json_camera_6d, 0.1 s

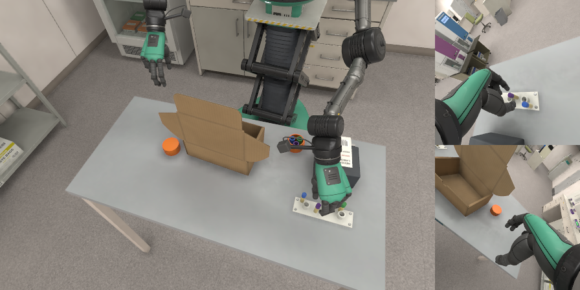R -179 -242 924, 9 59 80, -19 80 -57, 73, tips 15 2 125, 24 91 125, 6 91 125, -10 40 66, -22 39 59. L 270 156 717, 10 59 80, -14 -79 60, 17, tips 15 -24 125, 15 -69 125, 6 -44 74, -10 -40 66, -21 -39 60. Base. Camera 747, -9 -59 -80
{"right": {"position": [-0.179, -0.242, 0.924], "rotation": [0.977, 0.099, -0.188, -0.191, 0.801, -0.568], "gripper": 0.073, "thumb": [0.015, 0.002, 0.125], "index": [0.024, 0.091, 0.125], "middle": [0.006, 0.091, 0.125], "ring": [-0.010, 0.040, 0.066], "little": [-0.022, 0.039, 0.059]}, "left": {"position": [0.270, 0.156, 0.717], "rotation": [-0.985, 0.173, 0.000, -0.139, -0.788, 0.600], "gripper": 0.017, "thumb": [0.015, -0.024, 0.125], "index": [0.015, -0.069, 0.125], "middle": [0.006, -0.044, 0.074], "ring": [-0.010, -0.040, 0.066], "little": [-0.021, -0.039, 0.060]}, "base": [0.000, 0.000, 0.000]}

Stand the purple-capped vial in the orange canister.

{"right": {"position": [-0.179, -0.242, 0.924], "rotation": [0.977, 0.100, -0.188, -0.191, 0.800, -0.568], "gripper": 0.073, "thumb": [0.015, 0.003, 0.125], "index": [0.024, 0.091, 0.125], "middle": [0.006, 0.091, 0.125], "ring": [-0.010, 0.040, 0.066], "little": [-0.021, 0.039, 0.059]}, "left": {"position": [0.270, 0.156, 0.717], "rotation": [-0.985, 0.174, 0.000, -0.139, -0.788, 0.600], "gripper": 0.009, "thumb": [0.015, -0.031, 0.125], "index": [0.015, -0.065, 0.125], "middle": [0.006, -0.044, 0.074], "ring": [-0.010, -0.040, 0.067], "little": [-0.021, -0.039, 0.060]}, "base": [0.000, 0.000, 0.000]}
